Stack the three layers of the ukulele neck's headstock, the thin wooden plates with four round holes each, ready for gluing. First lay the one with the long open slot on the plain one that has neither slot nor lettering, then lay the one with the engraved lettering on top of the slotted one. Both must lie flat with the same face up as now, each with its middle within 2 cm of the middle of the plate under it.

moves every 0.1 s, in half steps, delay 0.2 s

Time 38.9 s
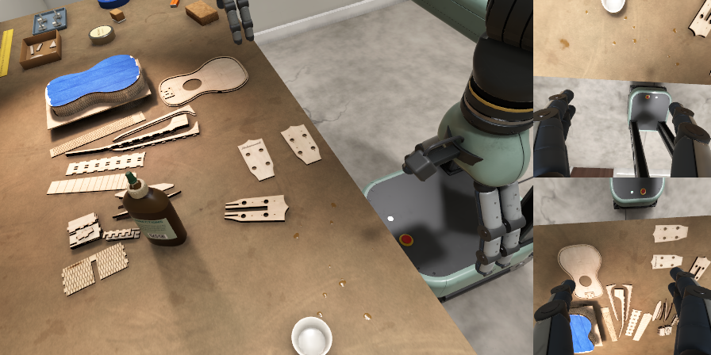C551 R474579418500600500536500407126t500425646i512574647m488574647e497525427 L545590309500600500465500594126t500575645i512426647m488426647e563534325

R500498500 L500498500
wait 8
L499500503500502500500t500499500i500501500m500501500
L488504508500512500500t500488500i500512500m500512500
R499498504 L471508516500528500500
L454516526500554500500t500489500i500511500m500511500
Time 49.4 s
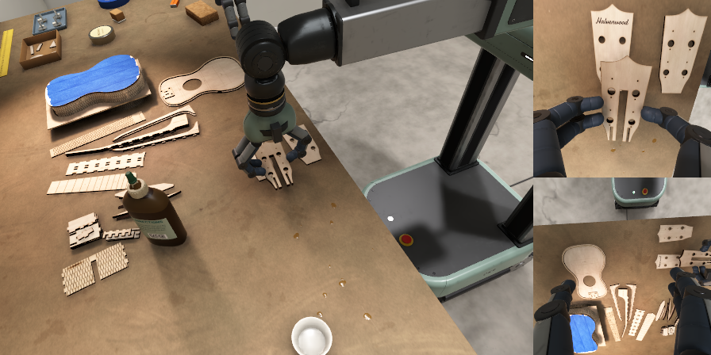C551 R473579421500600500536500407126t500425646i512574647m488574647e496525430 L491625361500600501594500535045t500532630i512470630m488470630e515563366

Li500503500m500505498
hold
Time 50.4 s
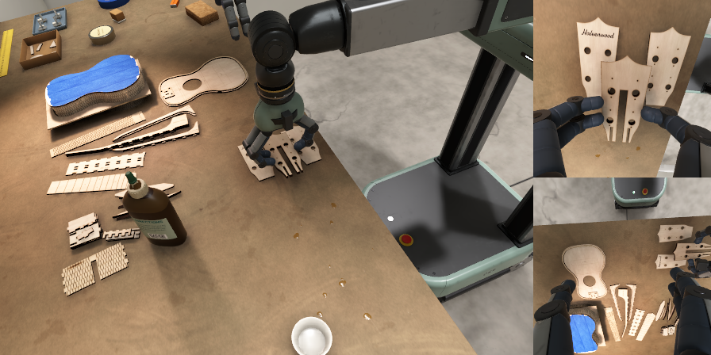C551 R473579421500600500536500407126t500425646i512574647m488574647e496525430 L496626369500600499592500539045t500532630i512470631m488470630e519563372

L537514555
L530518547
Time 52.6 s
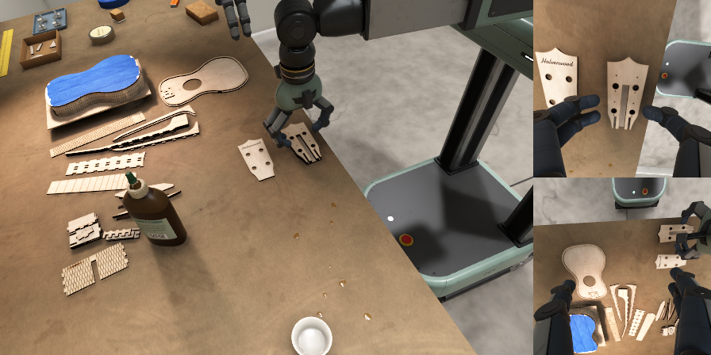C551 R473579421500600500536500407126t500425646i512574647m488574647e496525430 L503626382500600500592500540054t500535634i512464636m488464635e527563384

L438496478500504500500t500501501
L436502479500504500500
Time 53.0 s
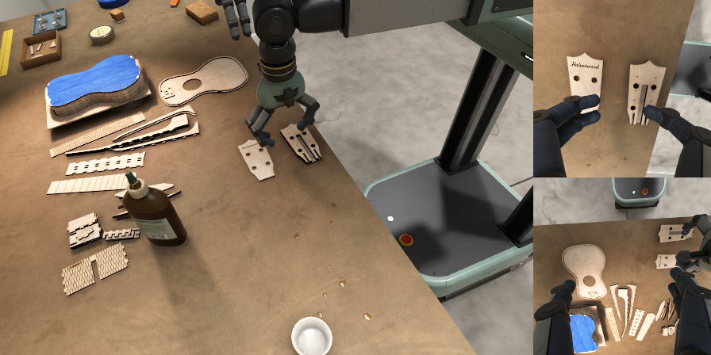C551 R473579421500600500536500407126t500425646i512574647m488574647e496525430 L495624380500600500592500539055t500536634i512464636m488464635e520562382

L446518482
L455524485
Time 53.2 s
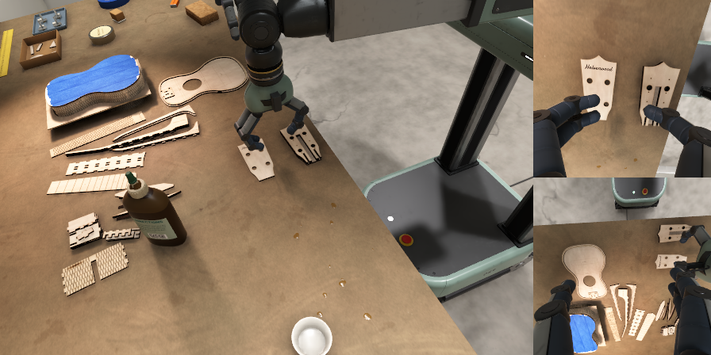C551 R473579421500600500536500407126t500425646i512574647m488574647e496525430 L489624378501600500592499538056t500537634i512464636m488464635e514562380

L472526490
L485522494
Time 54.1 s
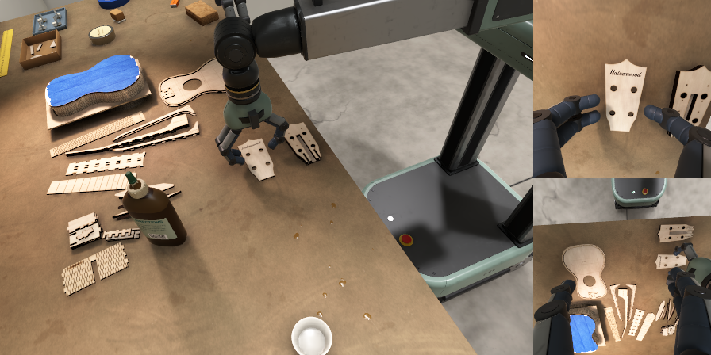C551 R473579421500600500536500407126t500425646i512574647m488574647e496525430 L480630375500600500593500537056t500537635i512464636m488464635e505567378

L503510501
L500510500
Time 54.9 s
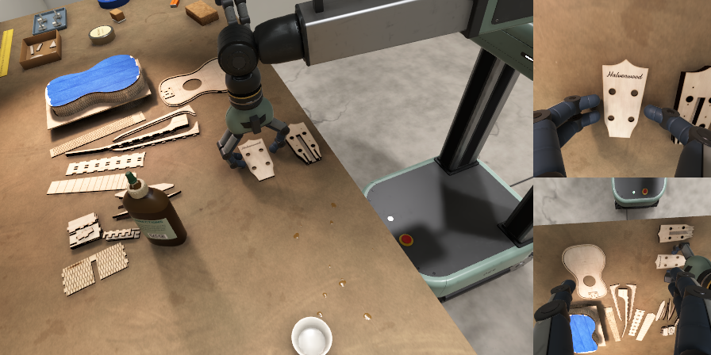C551 R473579421500600500536500407126t500425646i512574647m488574647e496525430 L481633375500600500593500536056t500537635i512464636m488464635e506570378

L502510499
L500498500
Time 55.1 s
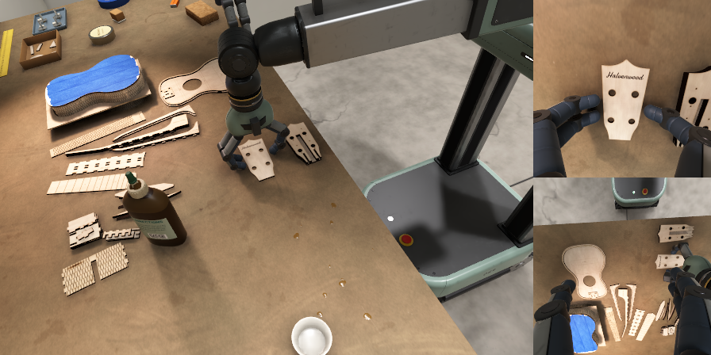C551 R473579421500600500536500407126t500425646i512574647m488574647e496525430 L481634375500600500593500536056t500537634i512464636m488464635e506571378

hold
hold
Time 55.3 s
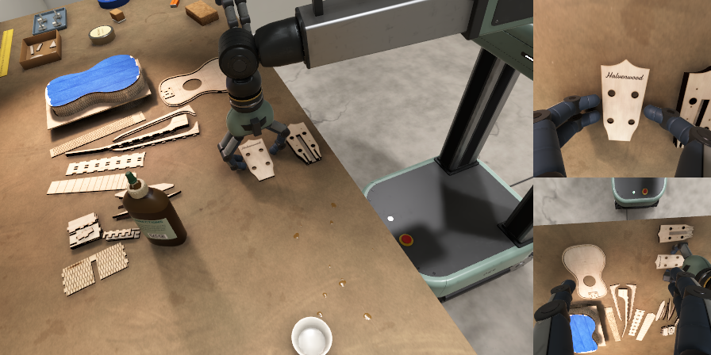C551 R473579422500600500536500407126t500425646i512574647m488574647e496525430 L481634375500600500593500536055t500536634i512464635m488464635e506571378

hold
hold
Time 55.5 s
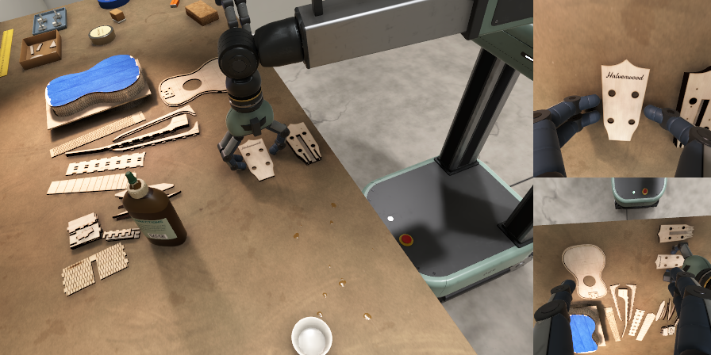C551 R473579421500600500536500407126t500425646i512574647m488574647e496525430 L481634375500600500593500536056t500537634i512464635m488464635e505571378

hold
L502502499
L502504499
Lt500500501
hold
Lt500501501
hold
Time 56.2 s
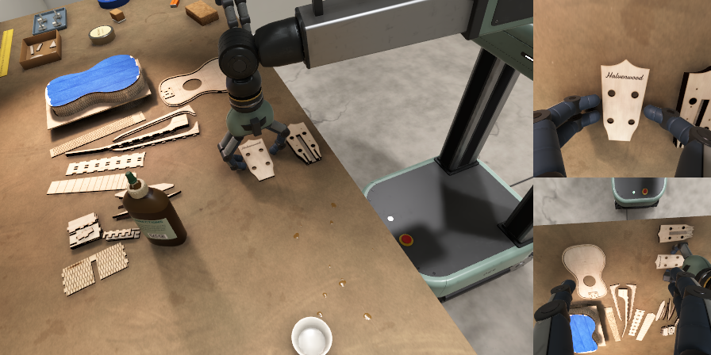C551 R473579422500600500536500407126t500425646i512574647m488574647e496525430 L481634375500600500593500536055t500536634i512464635m488464635e506571378

hold
L500506500t500495495i500505495m500505495
hold
L500506500i500505496m500505496
Li500504499m500504499
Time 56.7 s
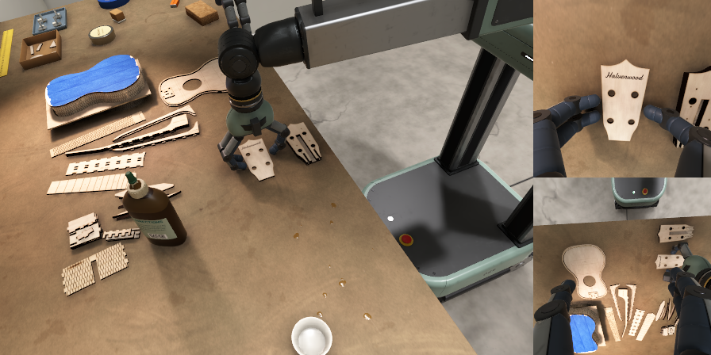C551 R473579422500600500536500407126t500425646i512574647m488574647e496525430 L481635375500600500593500536054t500536633i512465635m488465635e505571378

Li500504500m500504500
Lt500503504i500501500m500501500
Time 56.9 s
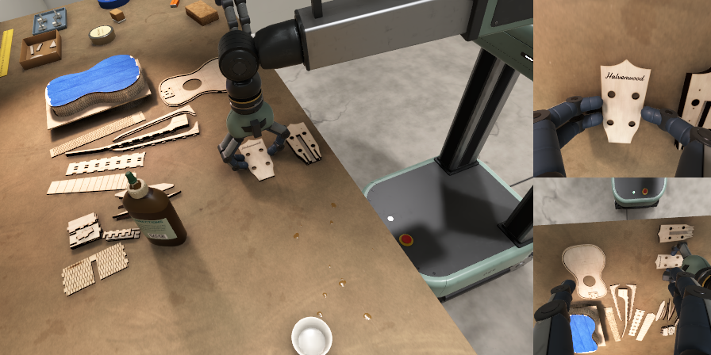C551 R473579421500600500536500407126t500425646i512574647m488574647e496525430 L481635375500600500593500536045t500532630i512469631m488469631e506572378

Lt500499503i500502499m500501499
Li500501499
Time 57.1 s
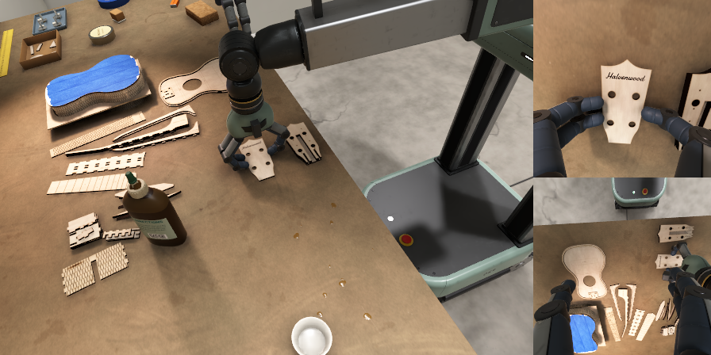C551 R473579421500600500536500407126t500425646i512574647m488574647e496525430 L481635375500600500593500536045t500533629i512470631m488471631e506572378

Lt500496498i500503499m500503499
hold
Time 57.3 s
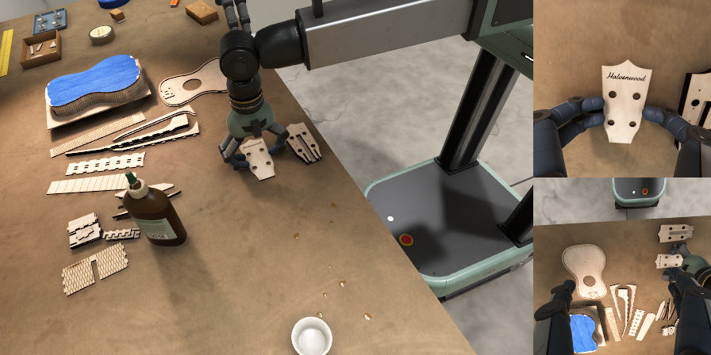C551 R473579421500600500536500407126t500425646i512574647m488574647e496525430 L481635375500600500593500536046t500534631i512471631m488471631e506572378

hold
L500494500498500501500
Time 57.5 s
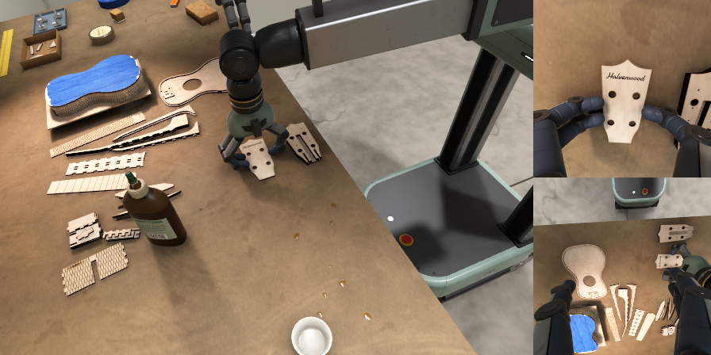C551 R473579421500600500536500407126t500425646i512574647m488574647e496525430 L481635375500600500593500536045t500533632i512471631m488471630e506572378

L502488499t500496498
L502478499t500495498m500504499
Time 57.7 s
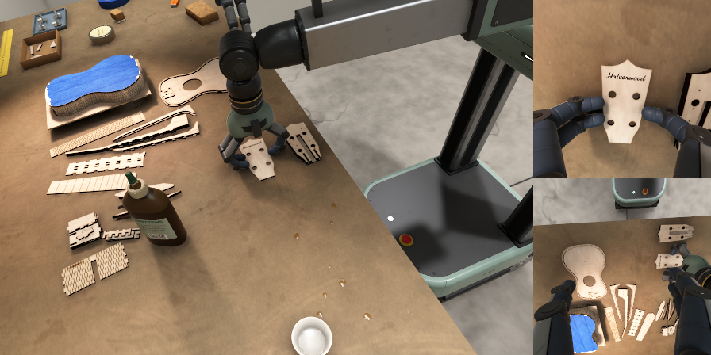C551 R473579421500600500536500407126t500425646i512574647m488574647e496525430 L481635375500600500593500536045t500533631i512471631m488471630e506572378

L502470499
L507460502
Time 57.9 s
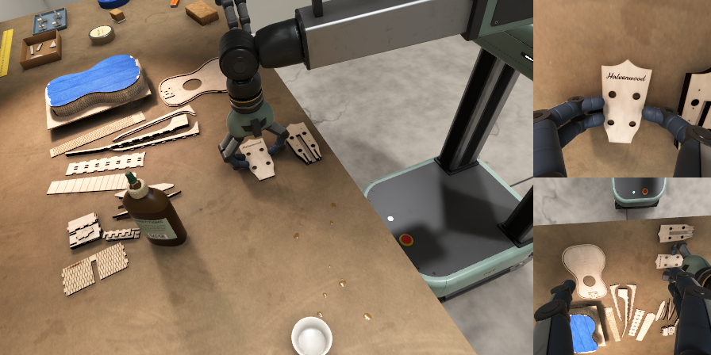C551 R473579421500600500536500407126t500425646i512574647m488574647e496525430 L481635375500600500593500536045t500533631i512471631m488471630e506571378

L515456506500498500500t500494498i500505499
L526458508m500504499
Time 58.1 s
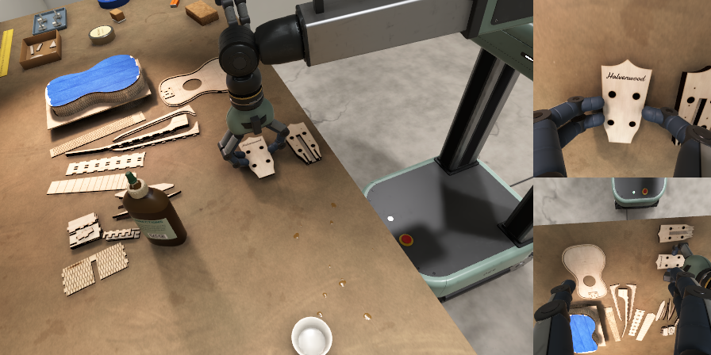C551 R473579421500600500536500407126t500425646i512574647m488574647e496525430 L481633375500600500593501536045t500533630i512471631m488471630e506570378

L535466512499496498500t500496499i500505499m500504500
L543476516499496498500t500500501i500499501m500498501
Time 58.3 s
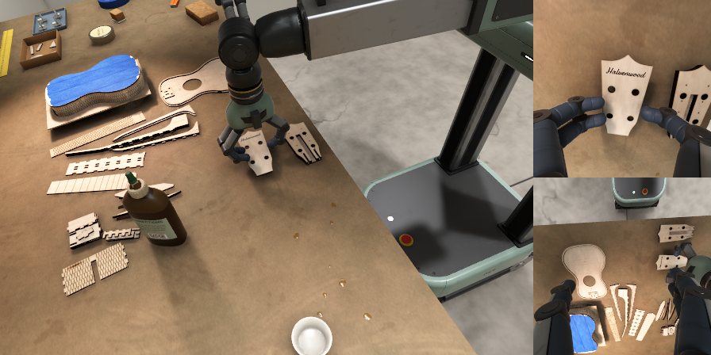C551 R473579421500600500536500407126t500425646i512574647m488574647e496525430 L481629376500600499593501536040t500530629i512472630m488474630e507567379

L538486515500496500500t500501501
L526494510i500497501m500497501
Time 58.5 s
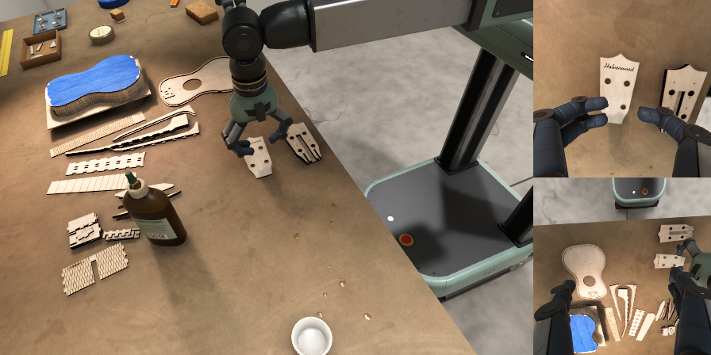C551 R473579421500600500536500407126t500425646i512574647m488574647e496525430 L484626376500600499593501537035t500527629i512475630m488475629e509564379

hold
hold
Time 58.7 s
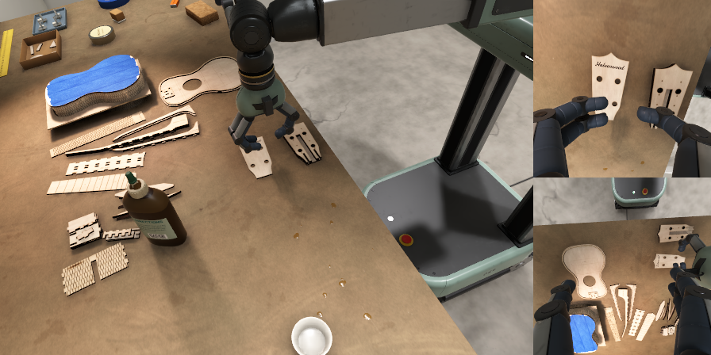C551 R473579421500600500536500407126t500425646i512574647m488574647e496525430 L488625378500600499592500538036t500527629i512475630m488474630e513563381

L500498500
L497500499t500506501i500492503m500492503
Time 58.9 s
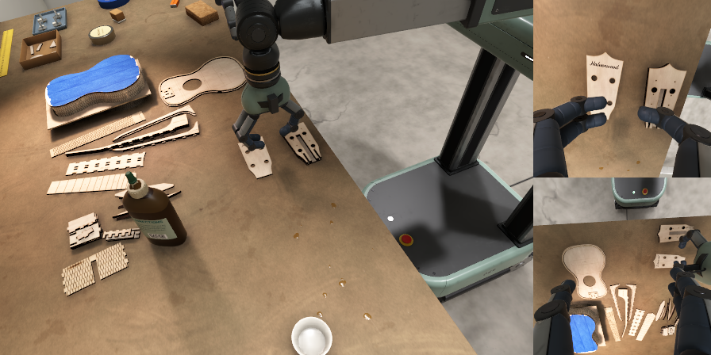C551 R473579421500600500536500407126t500425646i512574647m488574647e496525430 L489625378499600499592501539038t500528630i512473631m488473631e514563381

L486506496500502500500t500508504i500491505m500491505
L473514494502504499500
L460520494502508499500
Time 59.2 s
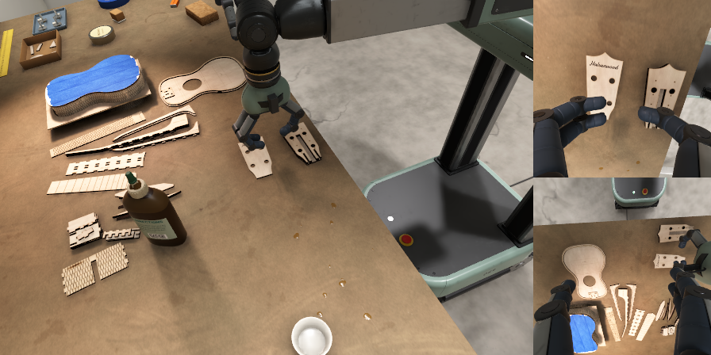C551 R473579421500600500536500407126t500425646i512574647m488574647e496525430 L489625378500600499592501539040t500529630i512472631m488472631e514563381

L458522493502512499500
L465518495500510500500
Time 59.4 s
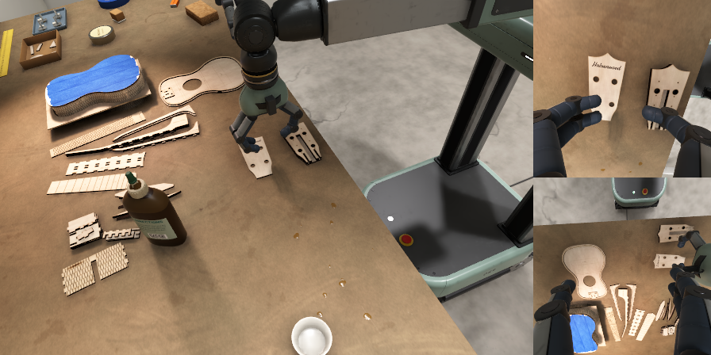C551 R473579421500600500536500407126t500425646i512574647m488574647e496525430 L487626378500600500593500538052t500535633i512465635m488465635e512564381

L475512495500508500500
Lt500501501
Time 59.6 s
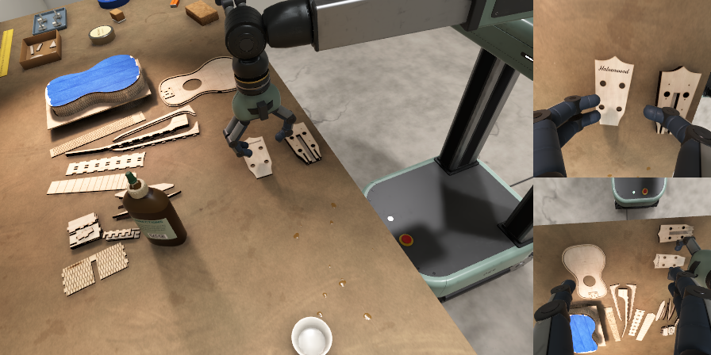C551 R473579421500600500536500407126t500425646i512574647m488574647e496525430 L484628378500600500594500535054t500536634i512464636m488465635e509565380

hold
hold
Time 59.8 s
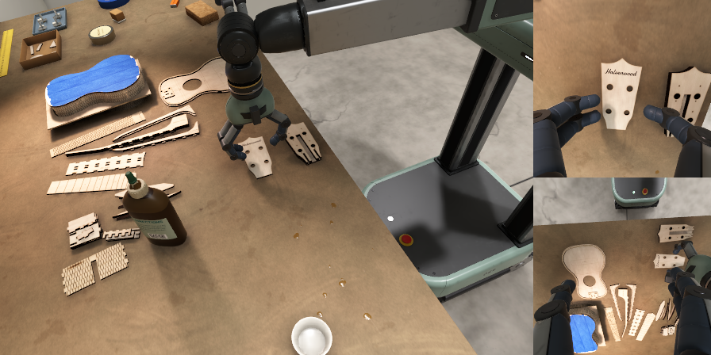C551 R473579421500600500536500407126t500425646i512574647m488574647e496525430 L481629377500600500594500533054t500536634i512464636m488465636e506567379

hold
L500502500
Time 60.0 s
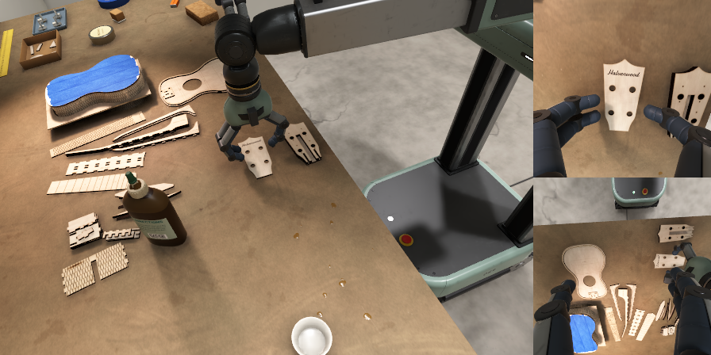C551 R473579421500600500536500407126t500425646i512574647m488574647e496525430 L480630377500600500595500532055t500537635i512464636m488465636e505567379

L500506500
L497510499
L497510499
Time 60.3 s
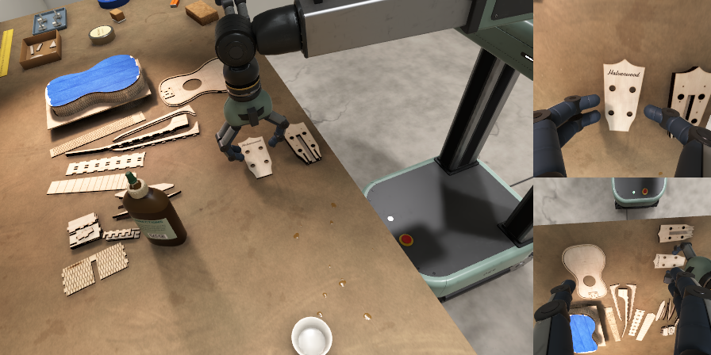C551 R473579421500600500536500407126t500425646i512574647m488574647e496525430 L480630377500600500595500532055t500537635i512464636m488465636e505567379

L497510499
L500510500
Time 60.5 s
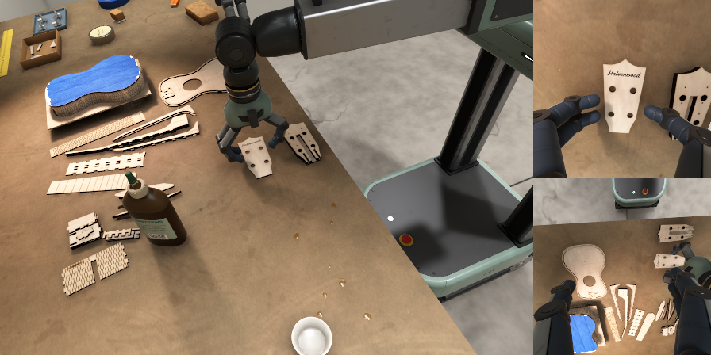C551 R473579421500600500536500407126t500425646i512574647m488574647e496525430 L480631377500600500595500532055t500537635i512464636m488465636e505568379

L500512500
L502512499
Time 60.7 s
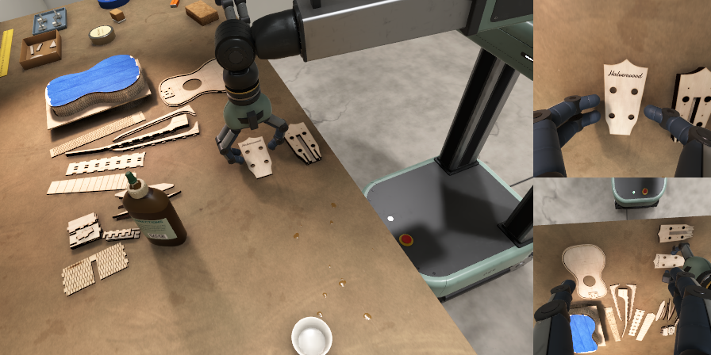C551 R473579421500600500536500407126t500425646i512574647m488574647e496525430 L480632377500600500595500532055t500537635i512464636m488465636e505569379

L502512499
L502510499
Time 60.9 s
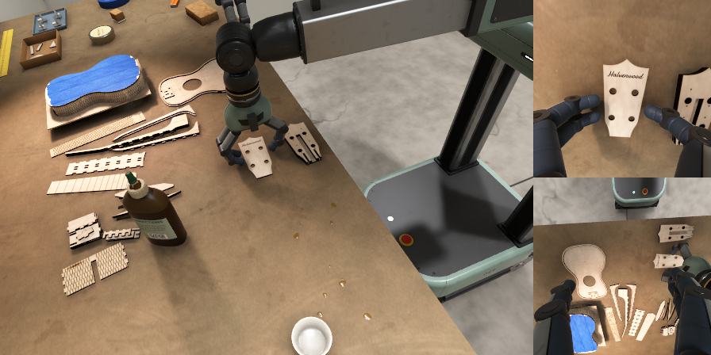C551 R473579421500600500536500407126t500425646i512574647m488574647e496525430 L480633377500600500595500532055t500537635i512464636m488465636e505570379

L500510500
L500498500
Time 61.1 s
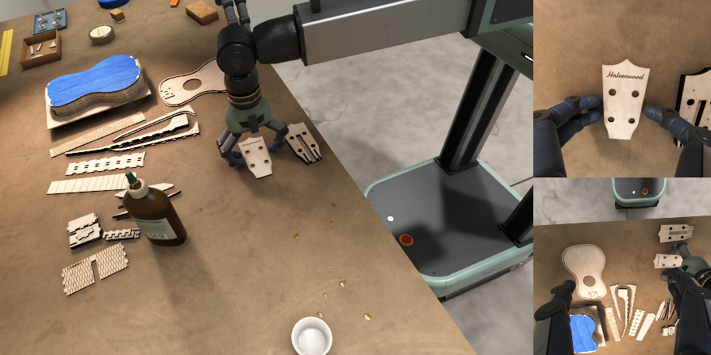C551 R473579421500600500536500407126t500425646i512574647m488574647e496525430 L480634377500600500595500532055t500537635i512464636m488465636e505570379

hold
hold
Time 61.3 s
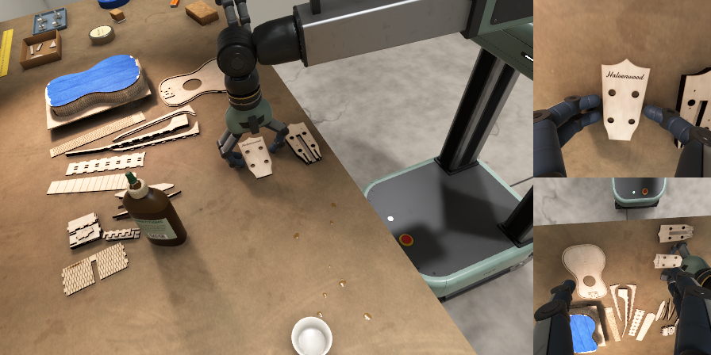C551 R473579421500600500536500407126t500425646i512574647m488574647e496525430 L480634377500600500595500532055t500537634i512464636m488465635e505571379

hold
hold
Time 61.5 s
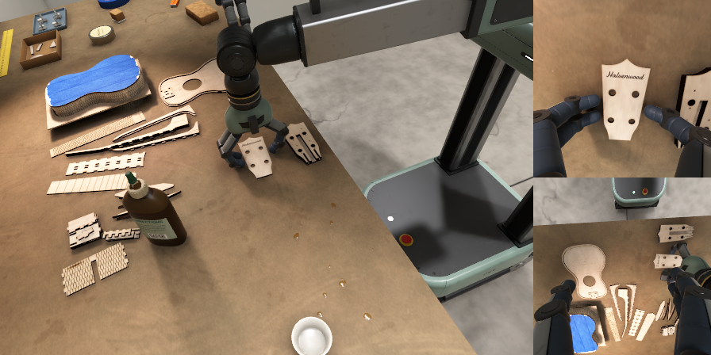C551 R473579421500600500536500407126t500425646i512574647m488574647e496525430 L480634377500600500595500532056t500537635i512464636m488465636e505571379

hold
L500502500
L500504500
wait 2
L500506500t500495495i500505495m500505495
L500510500
Li500505496
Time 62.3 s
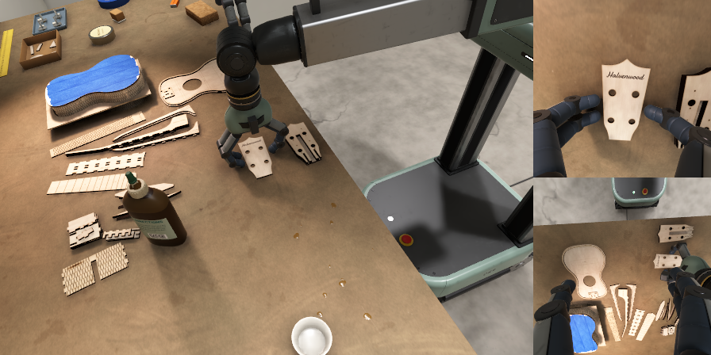C551 R473579421500600500536500407126t500425646i512574647m488574647e496525430 L480634377500600500595500532056t500537634i512464636m488464636e505571379

Li500504498m500504498
Lt500500501i500501500m500501500
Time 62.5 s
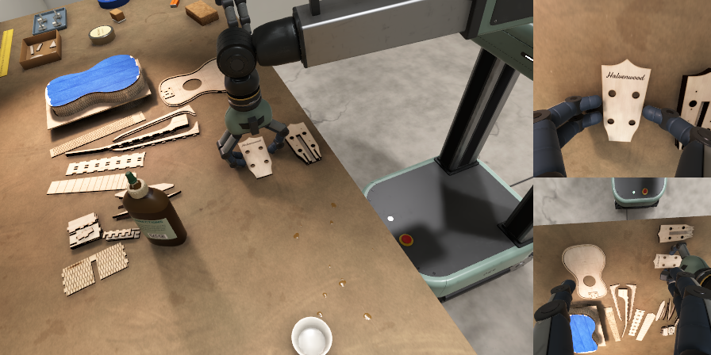C551 R473579421500600500536500407126t500425646i512574647m488574647e496525430 L480635377500600500595500532048t500533631i512468632m488468632e505572379

Lt500501504i500502499m500502499
Lt500499503i500502499m500502499
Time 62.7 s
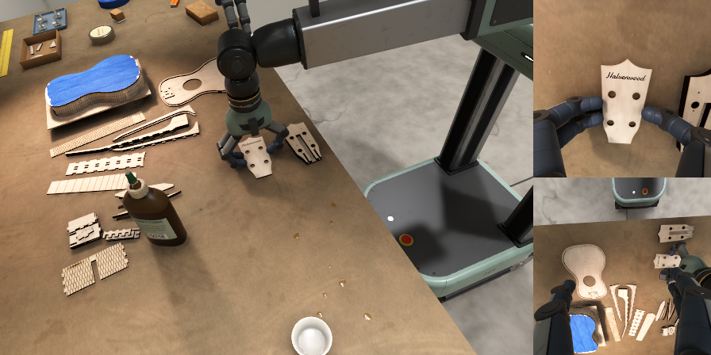C551 R473579421500600500536500407126t500425646i512574647m488574647e496525430 L480636377500600500595500532046t500533629i512470631m488470631e505572379

hold
Lt500498499i500504499m500503499
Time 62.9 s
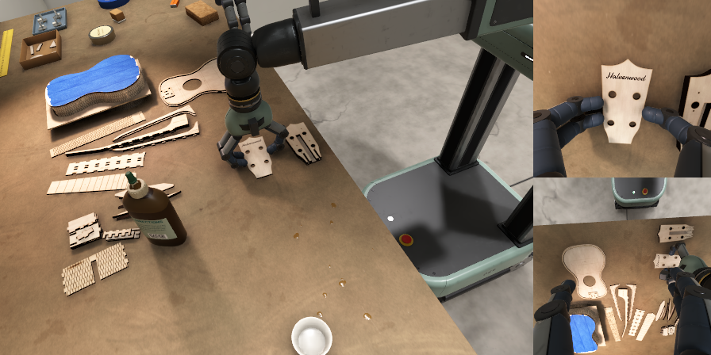C551 R473579421500600500536500407126t500425646i512574647m488574647e496525430 L480636377500600500595500532046t500533630i512470631m488470631e505572379

hold
L500502500499500503500
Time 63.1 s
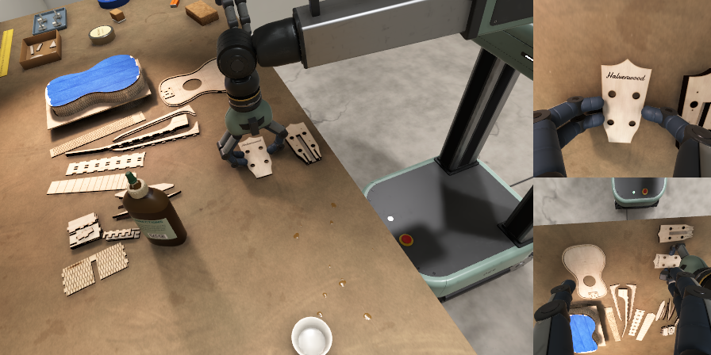C551 R473579421500600500536500407126t500425646i512574647m488574647e496525430 L480635377500600500595500532045t500533632i512470630m488471630e505572379

Lm500503500
Lt500497500i500503500
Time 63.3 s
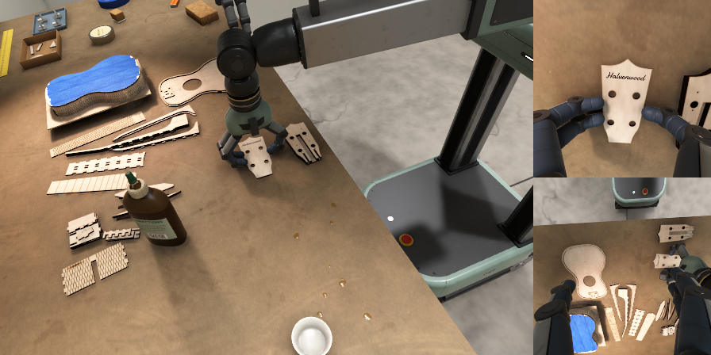C551 R473579421500600500536500407126t500425646i512574647m488574647e496525430 L480635377500600500595500532045t500533631i512471630m488471630e505572379

hold
L502498499
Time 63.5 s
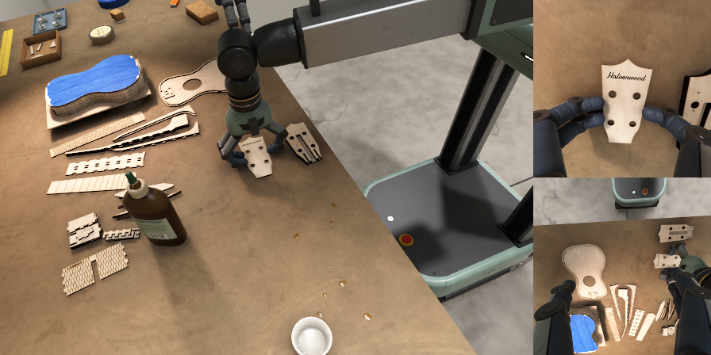C551 R473579421500600500536500407126t500425646i512574647m488574647e496525430 L480635377500600500595500532045t500533631i512471630m488471630e505572379

L502494499
L502486499
L500474500
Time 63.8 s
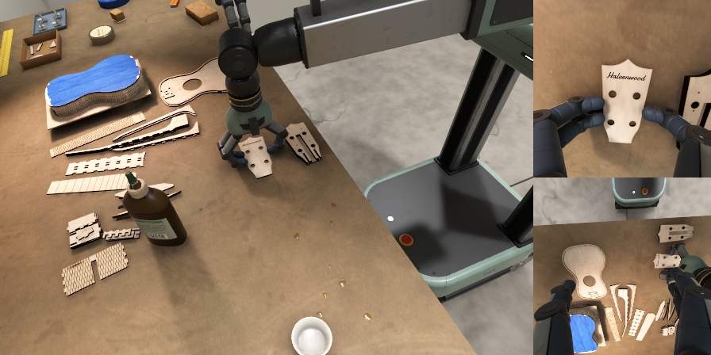C551 R473579421500600500536500407126t500425646i512574647m488574647e496525430 L480635377499600500595501532045t500533631i512471631m488471631e505572379

L505464503t500496498i500504499m500504499
L509456503499498498500
